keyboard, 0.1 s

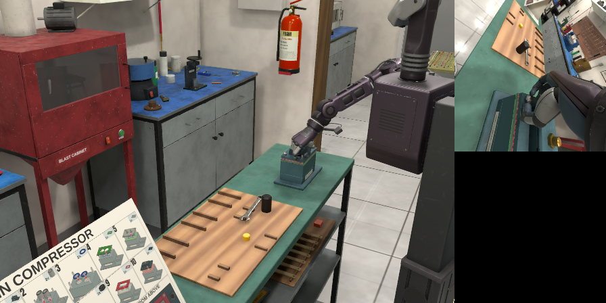R 270 665 1498, -9 98 16, -82 2 -57, 10, tips 14 24 91, 15 55 92, 5 37 62, -8 34 55, -18 33 50. Base. Camera 775, 0 39 92, 100 0 0

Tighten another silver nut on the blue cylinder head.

> s1 q6
